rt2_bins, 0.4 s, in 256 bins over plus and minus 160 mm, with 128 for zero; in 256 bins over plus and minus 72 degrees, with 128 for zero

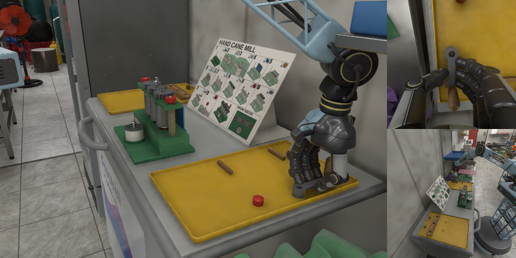R 570 -687 892, 3 9 -100, 36 93 9, 12, tips 0 -17 175, 30 16 178, 0 18 177, -30 20 178. Base. Camera -67 -924 1286, 65 65 -39, 70 -71 0

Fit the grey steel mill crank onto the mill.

0 128 128 143 128 128 128 255 128 128 128 128 128 128 128 128 128 128 128 128 128 128 128
